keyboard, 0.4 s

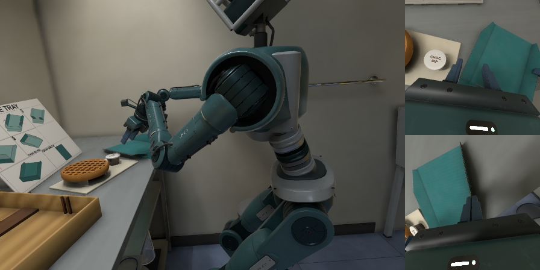R -283 305 1196, -40 92 -8, 54 30 79, 1. L -328 264 979, -61 76 23, 35 0 94, 45. Base. Camera 1147, -2 26 96, 100 6 0

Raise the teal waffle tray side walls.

R> a55 f2 s8 i3 q18 l1 x1
